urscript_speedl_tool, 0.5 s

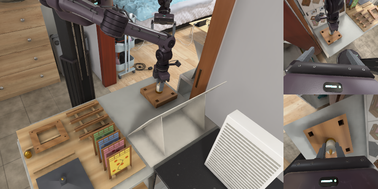R 134 748 896, 0 100 0, 34 0 -94, 31. L 145 546 1113, -3 76 -64, -100 0 5, 110. Base. Camera 814, 3 67 74, 100 -4 0

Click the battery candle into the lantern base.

speedl(in_tool([0.000, 0.000, 0.008, 0.00, 0.01, 0.00]), a=5) # right
rq_move(131) # right
speedl(in_tool([0.000, 0.000, 0.000, 0.00, 0.00, 0.00]), a=5) # left
rq_move(0) # left
set_base([0.000, 0.000, 0.000])
